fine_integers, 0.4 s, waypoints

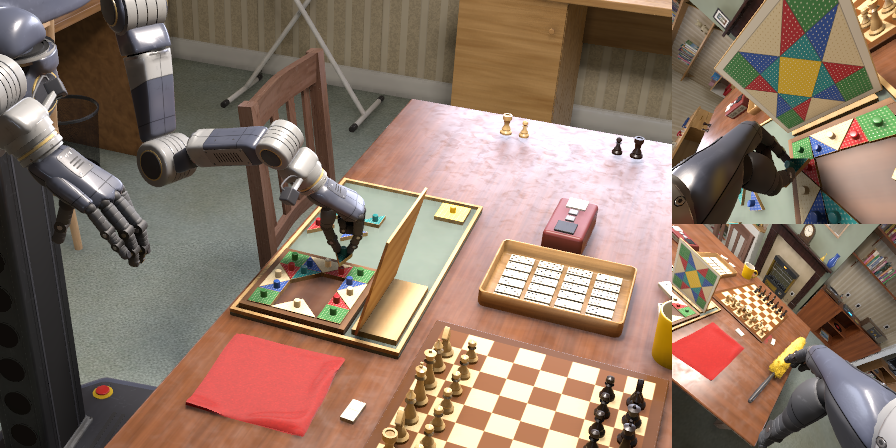R 324 -449 362, 0 0 -100, 100 0 0, 96, tips 15 -12 123, 21 106 124, 4 106 125, -13 107 122, -28 104 102. L 527 75 78, -1 11 -99, -99 -16 -1, 0, tips 16 -36 124, 16 -59 126, 7 -44 68, -10 -41 60, -22 -40 54. Base. Camera 873 -1413 1024, -20 84 -51, 97 25 2
32435,-44877,36189,-22196,-22198,10,9600,1494,-1202,12307,2112,10563,12425,394,10632,12533,-1255,10667,12163,-2814,10435,10223,52701,7545,7785,-23336,19749,1218,3,1576,-3640,12417,1598,-5924,12586,660,-4362,6767,-974,-4104,5981,-2165,-4035,5435,0,0,0

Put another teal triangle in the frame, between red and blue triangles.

32429,-44882,36186,-22189,-22191,6,9600,1492,-1200,12307,2112,10562,12425,393,10631,12533,-1256,10666,12164,-2815,10434,10224,52292,3860,7264,-26292,16470,425,0,1677,-4243,12217,1694,-5242,12389,659,-4460,6581,-1060,-4187,5898,-2159,-4032,5351,-9,14,0
